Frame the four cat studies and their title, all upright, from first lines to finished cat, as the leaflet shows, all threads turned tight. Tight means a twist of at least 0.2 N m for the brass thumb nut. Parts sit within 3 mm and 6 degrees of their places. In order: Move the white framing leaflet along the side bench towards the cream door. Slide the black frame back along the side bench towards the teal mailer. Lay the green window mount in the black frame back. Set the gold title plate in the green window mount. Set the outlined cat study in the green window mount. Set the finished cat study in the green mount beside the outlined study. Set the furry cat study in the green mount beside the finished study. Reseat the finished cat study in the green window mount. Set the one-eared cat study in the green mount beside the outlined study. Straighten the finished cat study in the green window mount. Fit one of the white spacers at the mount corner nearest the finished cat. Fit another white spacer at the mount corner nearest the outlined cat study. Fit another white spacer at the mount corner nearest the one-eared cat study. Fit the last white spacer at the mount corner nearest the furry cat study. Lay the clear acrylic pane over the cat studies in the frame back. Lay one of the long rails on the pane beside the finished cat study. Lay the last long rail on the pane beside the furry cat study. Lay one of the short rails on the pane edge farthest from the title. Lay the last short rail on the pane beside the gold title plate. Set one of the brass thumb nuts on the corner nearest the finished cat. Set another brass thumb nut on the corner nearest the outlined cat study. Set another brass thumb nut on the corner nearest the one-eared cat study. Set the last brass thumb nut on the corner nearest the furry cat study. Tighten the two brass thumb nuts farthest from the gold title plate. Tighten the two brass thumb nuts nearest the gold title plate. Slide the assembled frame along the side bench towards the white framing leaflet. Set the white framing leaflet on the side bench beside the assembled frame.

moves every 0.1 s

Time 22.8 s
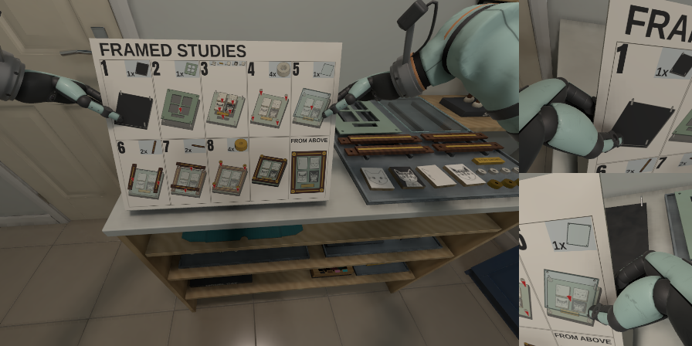C545 R534545340420558482508540591000t513534604i517544605m503544606e612546279 L438545333581558493520460411000t513466604i519456605m504456605e376544256 E494527

hold
hold
B500501500
B500508500
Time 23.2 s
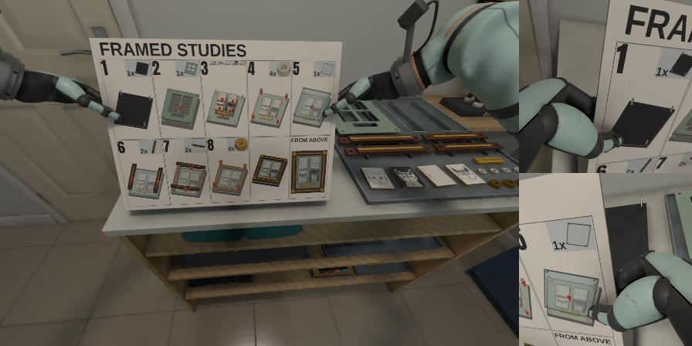C545 R534544340420558481508540591000t513534604i517544605m503544606e612546279 L438545333581558493520460411000t513466604i519456605m504456605e376544255 E494527

B500521500
B500535500
B501547500
B501555500
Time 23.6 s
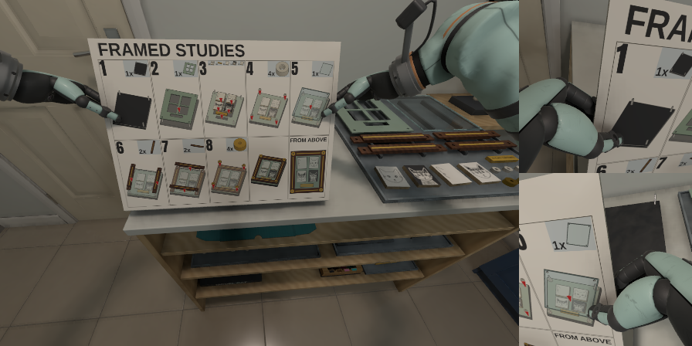C545 R533545340420557481508540591000t513534604i517544605m503544606e610546279 L437544333581558493521460411000t513466604i519456605m504456605e374544255 E494527

B501558499
B501557499
Rt501518492m501491495 B501552500
B500544500
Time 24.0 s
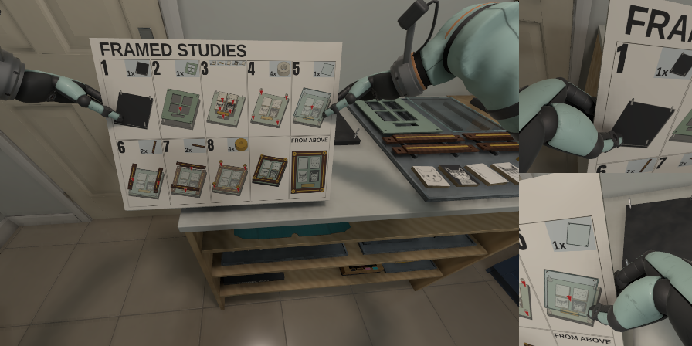C545 R534544340421558482508540591000t513534604i517544605m503544606e613546279 L439545333582557493520460411000t513466604i519456605m504456605e377544256 E494527

Lm501509495 B500532500
B500517500
B503505500
B511499500
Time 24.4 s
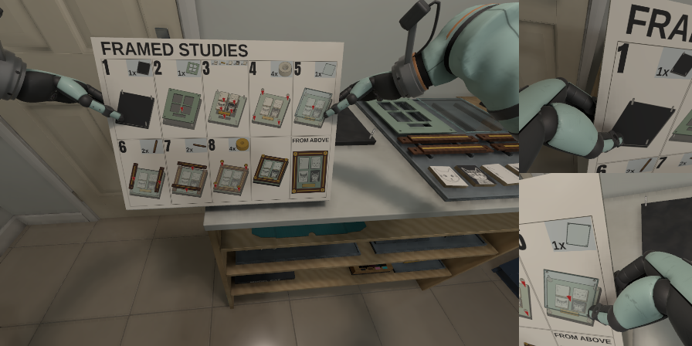C545 R535544340421558482508540591000t513534604i517544605m504544605e614547279 L439545333582557493520460411000t513466604i519456605m506456605e378544257 E494527

B523499500
B535499500
B544500500
B550500500
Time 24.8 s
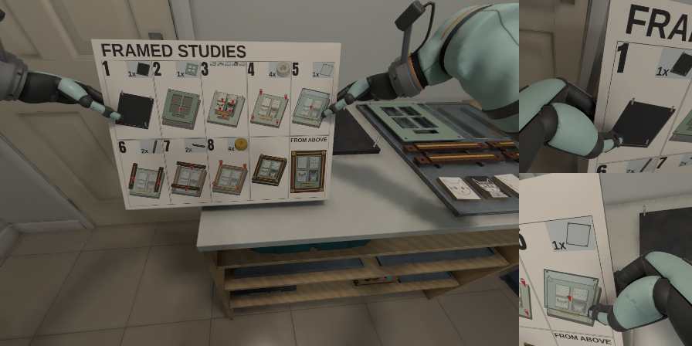C545 R533545341420558481508540591000t513534604i517544605m504544605e612547280 L438545334581558493520460411000t513466604i519456605m506456605e376545257 E494527

B554499500
B554499500
B551499500
Lt503481491 B546499500
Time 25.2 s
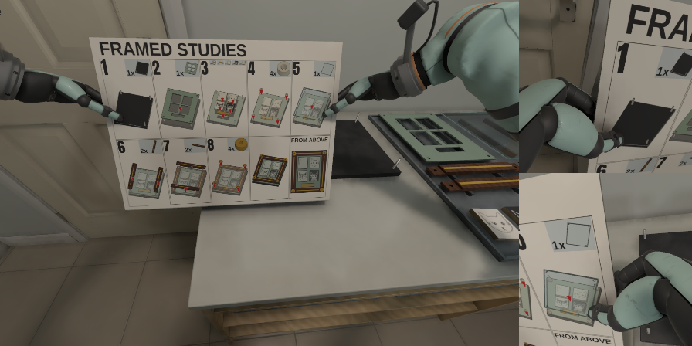C545 R534545340420558481508540591000t513534604i517544605m504544605e612546278 L438545333581558493520460411000t513466604i519456605m506456605e376544255 E494527

B538500500
B527500500
B515500500
hold
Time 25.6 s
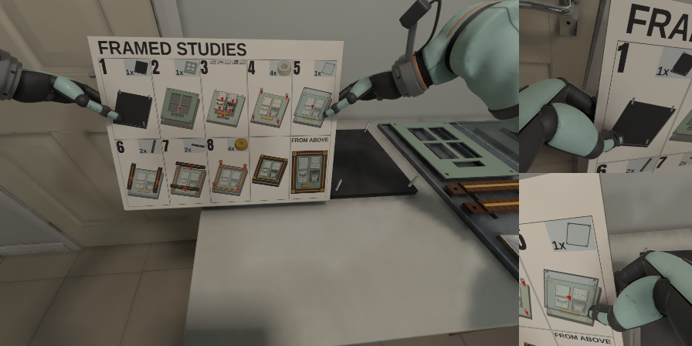C545 R534545339420558481508540591000t513534604i517544605m504544605e613546276 L438545332581557493520460411000t514466604i519456605m506456605e376544253 E494527

hold
hold
hold
hold
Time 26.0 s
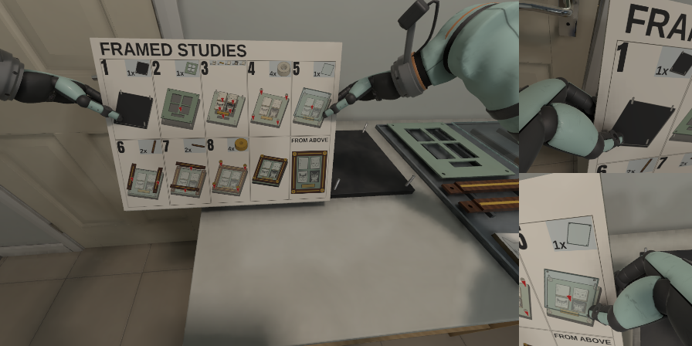C545 R534544340420558482508540591000t513534604i517544605m504544605e612547279 L438544333581558493520460411000t514466604i519456605m506456605e376544256 E494527

hold
L500497498
hold
hold
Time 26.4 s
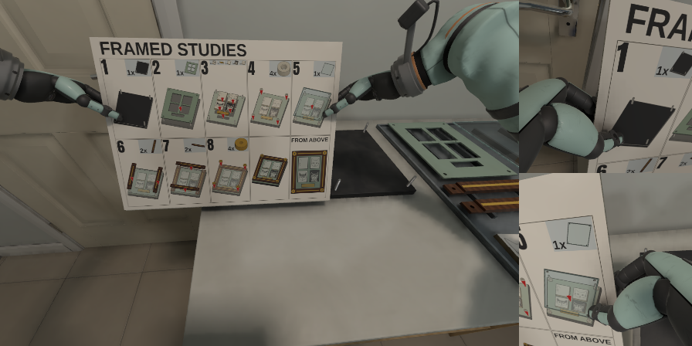C545 R534544340420558481508540591000t513534604i517544605m504544605e612546279 L438544333581558493520460411000t514466604i519456605m506456605e376544255 E494527

hold
R499499509 L500499509
R499498519 L499498519
R499498526 L498498526
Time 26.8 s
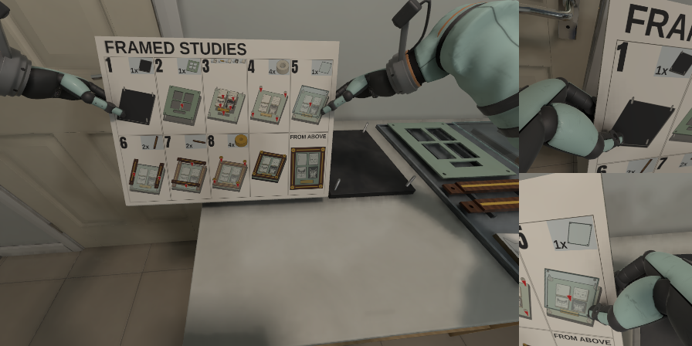C545 R533544344420558481508540591000t513534604i517544605m504544605e610547281 L438545337581558493520460411000t514466604i519456605m506456605e378545259 E494527

R498498529 L498498529
R498498529 L498498529
R498498528 L498498528t503482492m498510494
R498498528 L498498528
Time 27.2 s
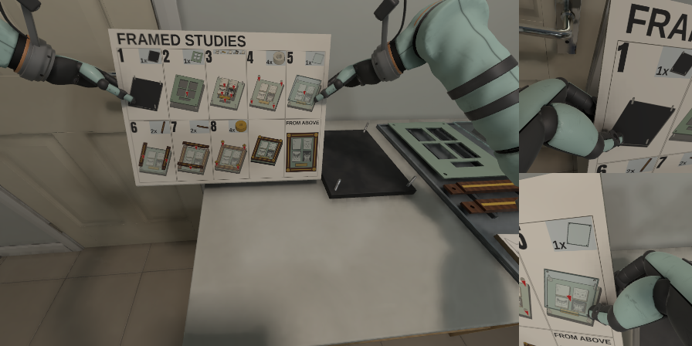C545 R533545356420558481507541591000t513534604i517544605m504544605e601547288 L437544349582557492520460411000t514466604i519456605m506456605e386545269 E494527

R499498529 L498498528
R499499527 L498500527t503481492m503508496
R499502522 L498502523
R499506513 L499506513
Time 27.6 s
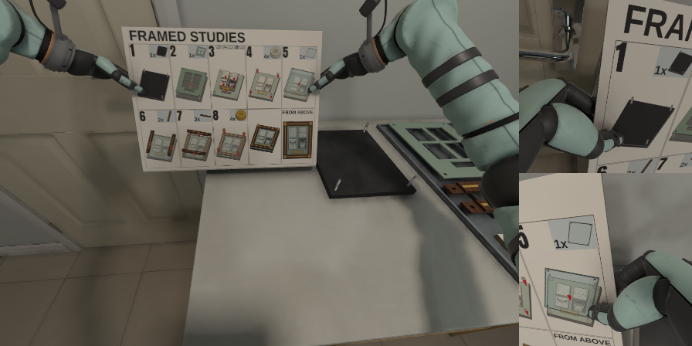C545 R532545369420557481507541591000t513534604i517544605m504544605e591545294 L437545362582557492520459411000t514466604i519456605m504456605e396543277 E494527

R500508504 L500508503
R500507498 L500507498m499510495
R500505497 L500505498
hold
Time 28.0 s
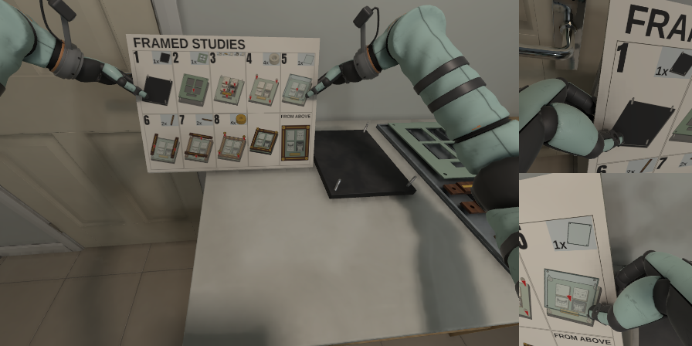C545 R532549371420558481508540591000t513534604i517544605m504544605e591547294 L436549364581558493520460411000t514466604i519456605m502456605e396545277 E494527

hold
R501499499 L500499498
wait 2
Rt502514494i500492496m500493496 Lt502485494i498508497m503508496
Rt500505499i500497499m500498499 L500499499t500495498i499503499m501502499
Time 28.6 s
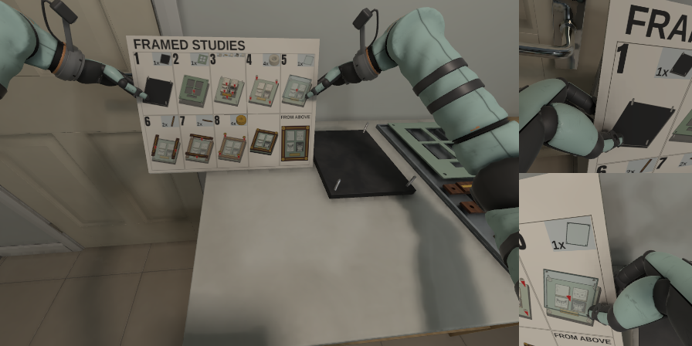C545 R532550371420558481508540591000t513534604i517544605m504544605e591547294 L436550364582557493520460411000t513466604i518456605m501456605e396545278 E494527

R500499499t500499500i500501500m500501500 Lt500501500i500499500m499500500
Ri499502500m500501500 Lt500501500i501499500m498499500
Rt500499500i500502500m500502500 Lt500501500i501498500m499498500
Rt500498500i500503500m500503500 Lt500502500i501497500m500497500
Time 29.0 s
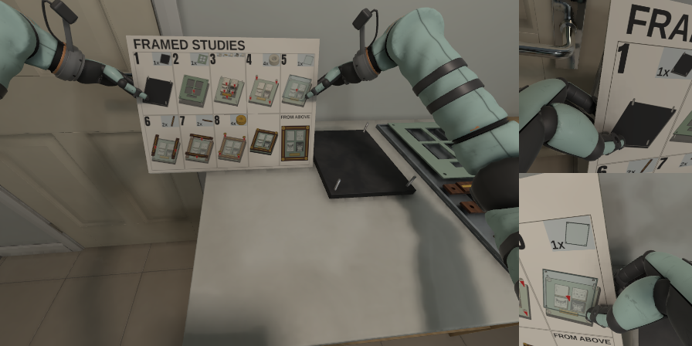C545 R532550371420558481508540591002t513531605i517546605m504546605e591547294 L436550364581558493520460411002t513469605i519454605m501455606e396545278 E494527

Rt499495499i500506500m500507500 Lt500505500i500494500m500493500
Rt499488499i500511500m500512500 Lt500512499i500488500m500488499
Rt499487500i500512501m500512500 Lt500512500i499487501m501487500
Rt500491501m499509500 Li499491500
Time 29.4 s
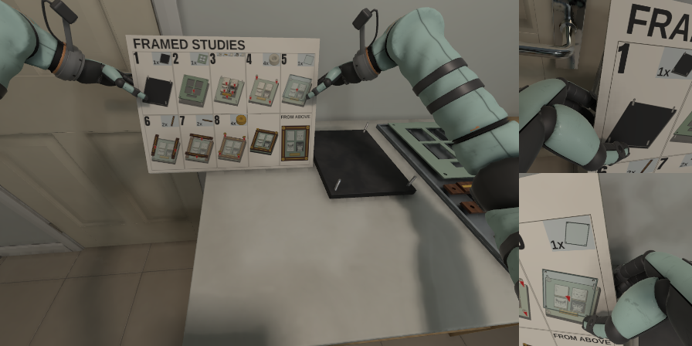C545 R532550371420558481508540591021t512522604i518556605m504556605e591547294 L436550364581558493520460411021t513478604i519444605m501444605e396545277 E494527

Rt500496500i500505500 Lt500504500m502495500
hold
Li500499500
Lm501500500
R502498498 L499498498
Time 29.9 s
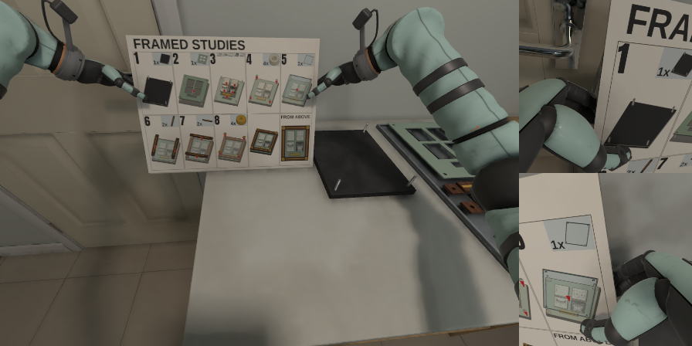C545 R532550371420558481508540591030t513518604i518561605m503561605e591547294 L436550364581558493520460411030t513482604i518440605m503439605e396545277 E494527

R509498499 L492498497
R516498500 L484498497
R520499500 L480499497
R521499498 L480499495
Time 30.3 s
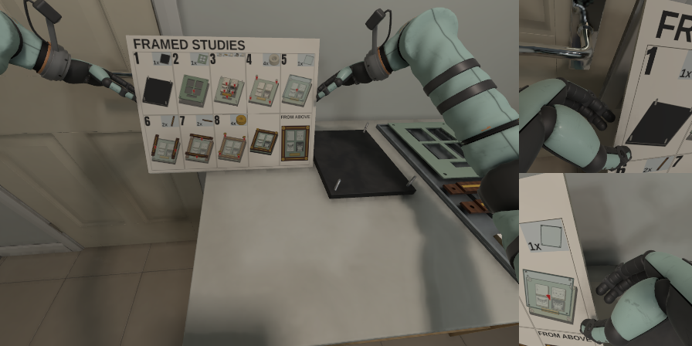C545 R539550371420558482508540591030t513518604i518561605m503561605e593547293 L429550363582557493520460411030t513482604i518440605m504439605e395545276 E494527

R520498491502497497500 L483498487502503503500
R518497480505493494500 L486497477504507507500
R512497468508489491500 L493497467506510510500
R507498460510487489500 L500498460508513512500
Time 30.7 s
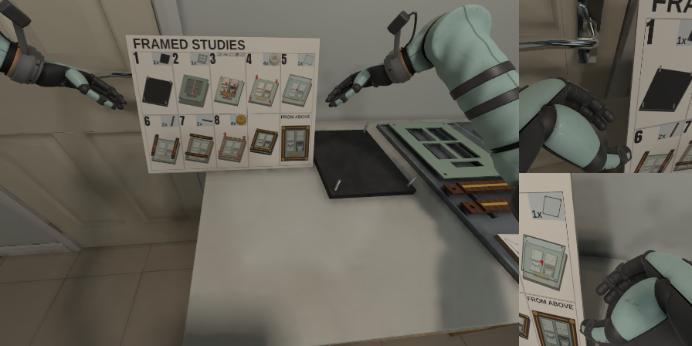C545 R546550361429567478501531595030t513518604i518561605m503561605e601548288 L424550352573567489514469406030t513482604i518440605m504439605e387546270 E494527

R502500459511485488500 L505499459509515514500
R499502461511483487500 L508502461509516515500
R497505465511483486500 L510505466509517516500
R495507469512483486500 L511507470509517516500
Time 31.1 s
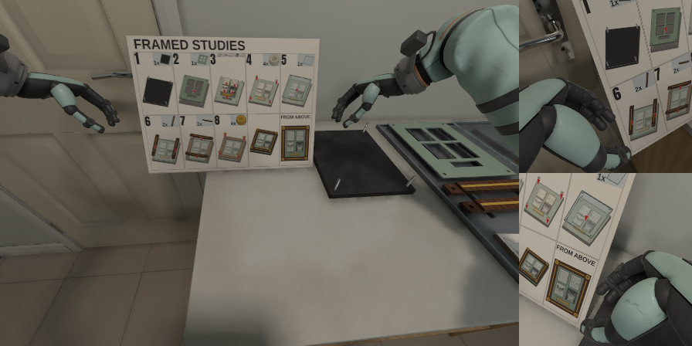C545 R546552346450584477483516597030t513518604i518561605m503561605e610549281 L427552337552584485497485401030t513482604i518440605m504439605e379547260 E494527

R493508470512482486500e505506495 L512508471509517516500
R492508470512482486500e503506497 L512508472509517516500
R492508471512483486500e504504496 L513508472509517515500
R493509471511483486500e504503496 L512509472509517515500
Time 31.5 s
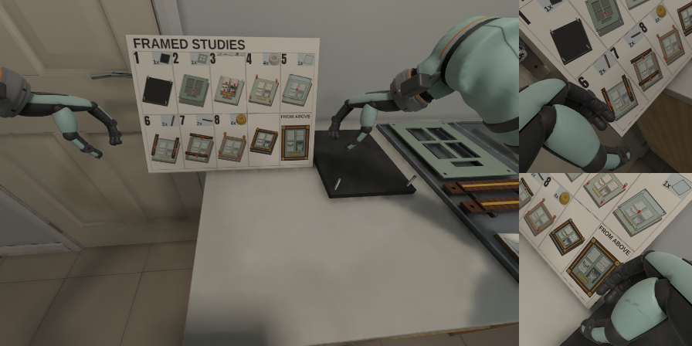C545 R543557333475596485460504591030t513518604i518561605m503561605e613550278 L431557325527596488474495403030t513482604i518440605m504439605e375548254 E494527

R493509471511483486500e503503496 L512509472509517516500
R493509471511484486500e502503497 L512508473509516516500
R494507474510486488500 L511507475508514513500
R495507479508488490500 L509507479506512511500
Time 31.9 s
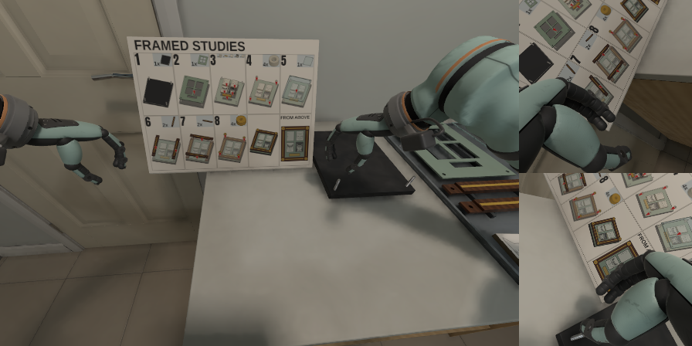C545 R541561324495600496442501582030t513518604i518561605m503561605e615551276 L435561316506600497456500410030t513482604i518440605m504439605e373548250 E494527

R497503488505493495500 L505503488503507506500
L502500496
hold
L500498500500500500500
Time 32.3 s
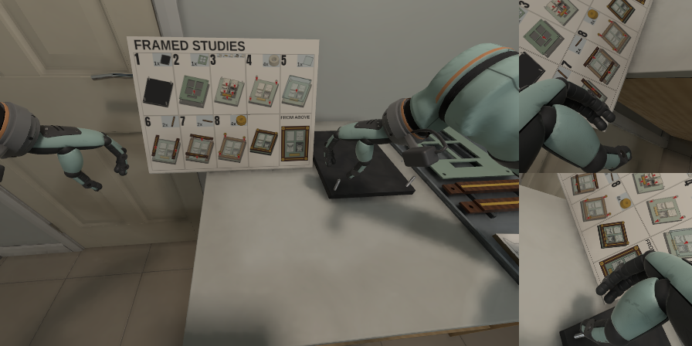C545 R540563321500600500438500578030t513518604i518561605m503561605e615551275 L436562313500600500450500413030t513482604i518440605m504439605e372548249 E494527

R500497498 L500497499
R500491497e502483496 L501491498e500488498
R500482497501500500500e505465489 L501482497501500500500e500471492
R501474497e503458487 L500474496e501463489
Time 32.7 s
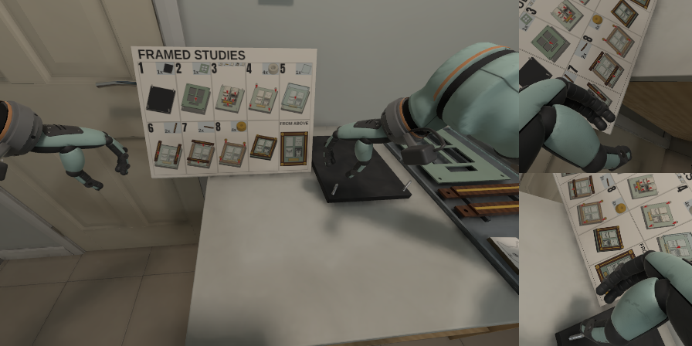C544 R540562322500600501438499578030t513518604i518561605m503561605e617546274 L436562314500600500450500413030t513482604i518440605m504439605e372545248 E494527

R501471496e500459489 L500471496e503463491
R500472498e498463492 L500472499e504466495
R500478501e497470494 L500478501e504473496
R500482502e497474495 L500482502e504476497
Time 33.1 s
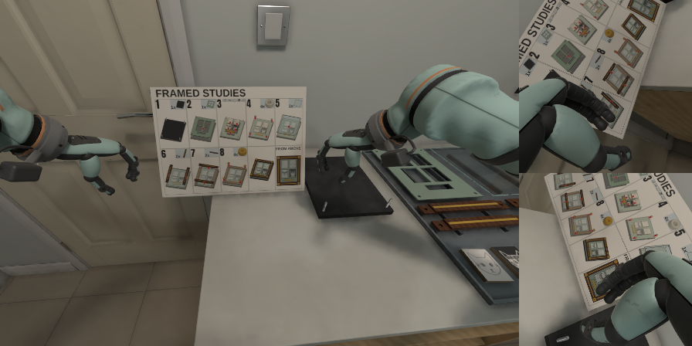C540 R539565331500600501437499578030t513518604i518561605m503561605e616545279 L435565323500600501450501413030t513482604i518440605m504439605e372545254 E494527

R500485502e498476495 L500485501e504477496
R500492501499500500500e498482496 L499492500500500500500e503484498
R500499499 L500499499499500500500e502495501
Le501500502
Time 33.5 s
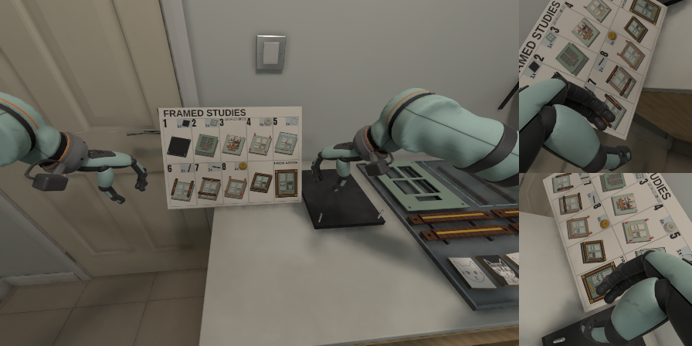C538 R539570336500600499437500578030t513518604i518561605m503561605e615544282 L434570328500600499450499413030t513482604i518440605m504439605e373545257 E494527

L500499501
hold
hold
B499498500
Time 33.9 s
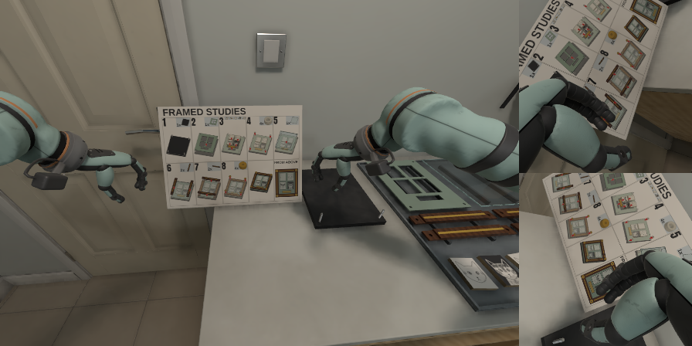C538 R539570336500600500437500578030t513518604i518561605m503561605e615544281 L434570327500600499450500413030t513482604i518440605m504439605e373545256 E494527

B495491500
B490481500
R505498498 B485471500
B481463500
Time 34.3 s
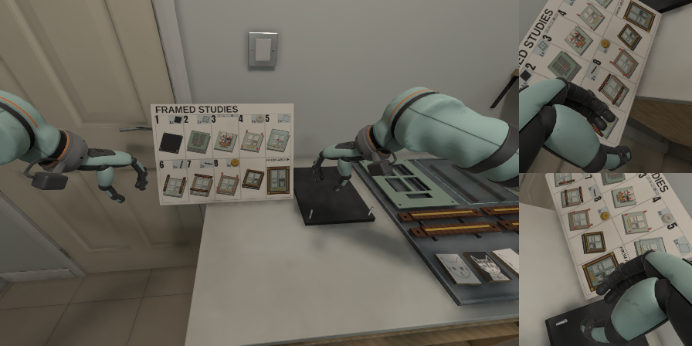C538 R540570336500600499437501578030t513518604i518561605m503561605e615544281 L435570327500600499450500413030t513482604i518440605m504439605e372544257 E494527

B477455499
B474449499
B472445500
B471443500
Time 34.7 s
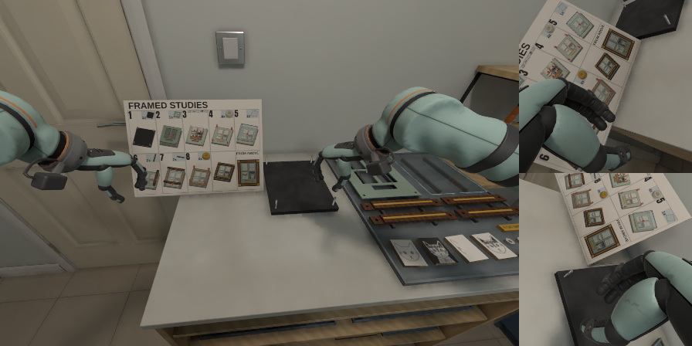C538 R539570336500600500437500578030t513518604i518561605m503561605e612544282 L434570327500600500450500413030t513482604i518440605m504439605e370545258 E494527

B470442499
B470442499
B471445499
B474449500
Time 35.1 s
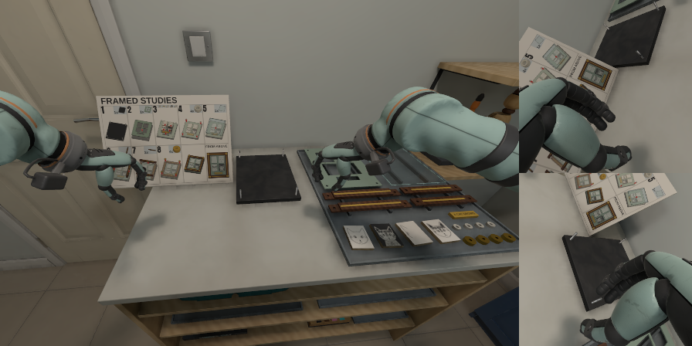C538 R539570336500600500437500578030t513518604i518561605m503561605e614544281 L434570328500600500450500413030t513482604i518440605m504439605e372545257 E494527

B478455500
B481463500
B485472499
B490481499
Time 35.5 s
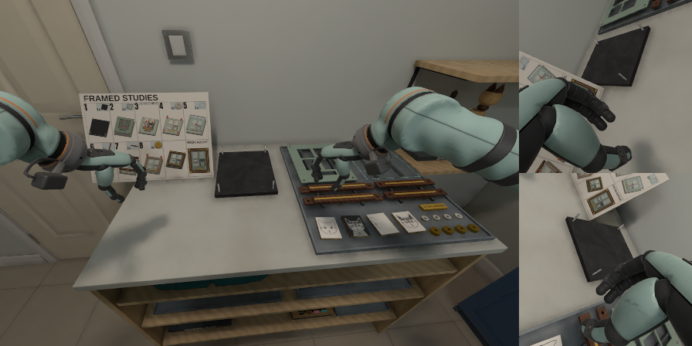C538 R538570336499600500437500578030t513518604i518561605m503561605e612545283 L434570328500600500450499413030t513482604i518440605m504439605e370545257 E494527

B495491500
hold
hold
hold
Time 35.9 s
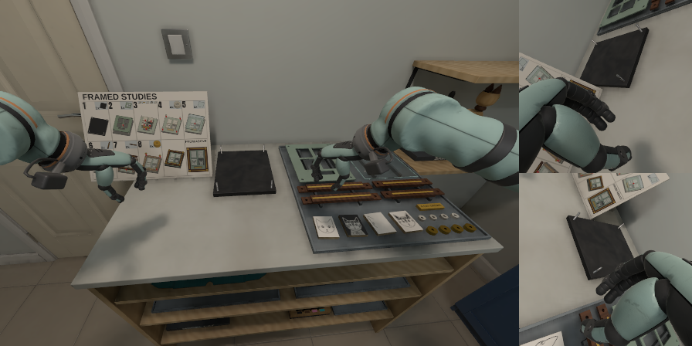C538 R539570336500600499437500578030t513518604i518561605m503561605e615545281 L434570328500600499450500413030t513482604i518440605m504439605e373545256 E494527

hold
hold
R497503505500501500500 L508502506500499500500
R489508513500502500500 L514508516500498500500
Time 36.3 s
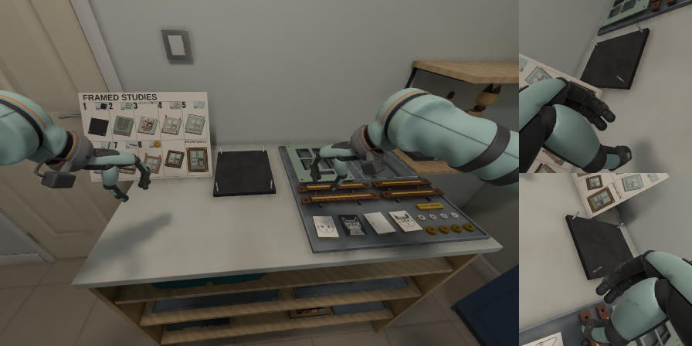C538 R537571338500600499438500578030t513518604i518561605m503561605e614545283 L436571330500600500451500413030t513482604i518440605m504439605e373545259 E494527

R483513522500502500500 L521513525500497500500
R480516528500503500500 L526516531500497500500
R478518530501504500500 L529518534501496500500
R476519531501504500500 L532518534501496500500
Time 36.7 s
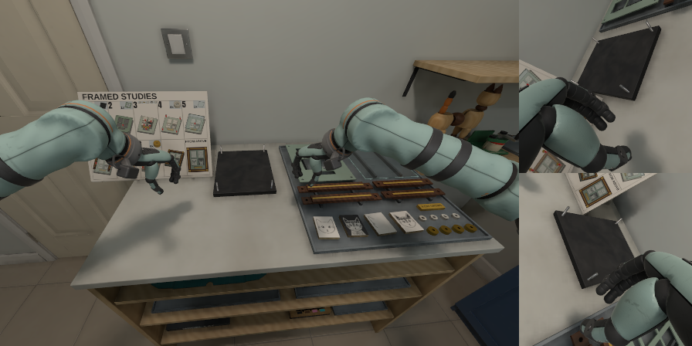C538 R530578348500600499441501581030t513518604i518561605m503561605e605551291 L446578342500600499455499411030t513482604i518440605m504439605e383551272 E494527

R475519531501504500500 L532517534501496500500
R475519532501504500500 L532518535502496500500
R475519532502504500500 L532518535502496500500
R476520531502504500500 L530519535501496500500
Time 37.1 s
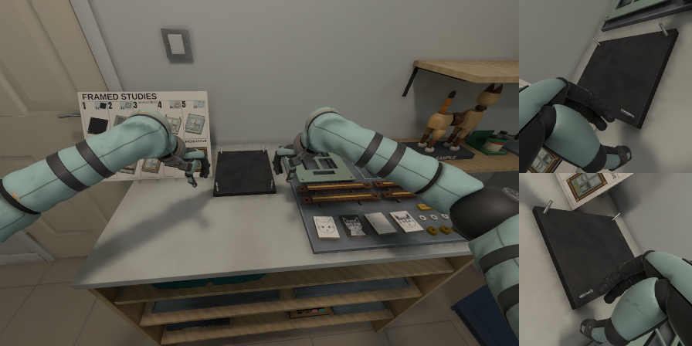C538 R519587363500600499446501584030t513518604i518561605m503561605e590557300 L460586357500600499461499408030t513482604i518440605m504439605e399557285 E494527

R482520528501503500500 L525519532501496500500
R487519523501502500500 L518519528502497500500
R493516517 L509518521
R497513512 L502516514
